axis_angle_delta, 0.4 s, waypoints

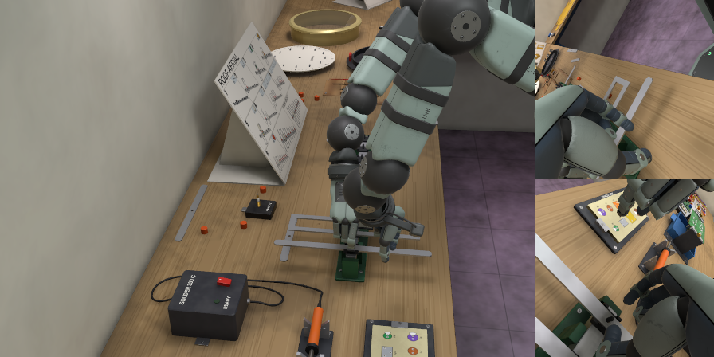R 456 114 875, -4 -5 -100, -4 100 -5, 16, tips 14 19 91, 14 59 92, 6 37 62, -8 34 55. L 384 199 920, 0 0 -100, 28 96 0, 14, tips 12 -21 104, 13 -58 105, 5 -36 62, -9 -34 55. Base. Camera 371 1168 1638, 19 -84 -51, -98 -20 -5

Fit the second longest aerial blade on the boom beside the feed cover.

right position: 4.4 -4.3 1.8; rotation: 0.00 -0.06 -1.00 25.7; gripper: 1.7; thumb: 0.0 0.0 0.0; index: 0.0 0.0 0.0; middle: 0.0 0.0 0.0; ring: 0.0 0.0 0.0
left position: 0.0 0.0 0.0; gripper: 1.3; thumb: 0.0 0.0 0.0; index: 0.0 0.0 0.0; middle: 0.0 0.0 0.0; ring: 0.0 0.0 0.0
base: 0.0 0.0 0.0
